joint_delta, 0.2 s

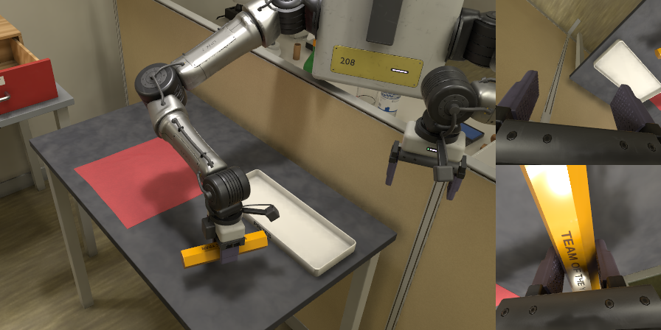R joints 60 41 -81 96 66 -82 104, 511 -209 65, 0 -1 -100, 75 66 0, 41. L joints 91 39 -82 114 94 -97 76, 461 142 327, 0 0 -100, 0 -100 0, 94. Torso joints 367. Base. Camera 1221 71 876, -76 -25 -60, -34 94 4

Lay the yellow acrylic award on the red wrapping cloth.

R512574493582523498392481 L501500501500501499501500 B500500500
